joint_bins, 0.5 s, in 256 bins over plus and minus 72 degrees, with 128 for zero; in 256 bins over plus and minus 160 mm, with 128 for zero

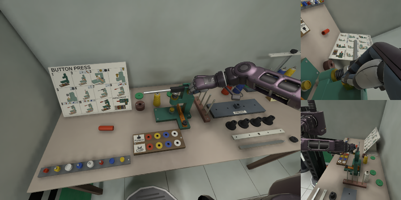R joints 88 74 -96 95 143 -51 -97, 486 -251 215, 38 26 -89, 2 96 29, 0, tips 15 37 105, 14 44 105, 6 37 53, -9 36 47, -18 35 43. Torso joints 682. Base. Camera 124 -14 602, 66 -9 -74, -14 -99 0

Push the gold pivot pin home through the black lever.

127 125 129 123 129 127 127 0 128 128 128 128 128 128 128 128 128 128 128 128 128 128 128 128 128 128 128
